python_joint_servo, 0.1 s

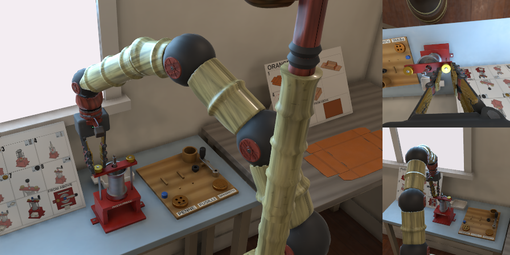R joints -6 29 24 70 -1 57 21, 711 73 229, -1 -1 -100, 25 97 -1, 26. Torso joints 272. Camera -304 641 1118, 61 -57 -55, -67 -74 3
arm.servo_j([-0.110, 0.504, 0.417, 1.226, -0.010, 0.997, 0.363])
arm.gripper.move(0.026)
torso.move(0.272)

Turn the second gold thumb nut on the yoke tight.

arm.servo_j([-0.108, 0.498, 0.420, 1.232, -0.006, 0.989, 0.481])
arm.gripper.move(0.000)
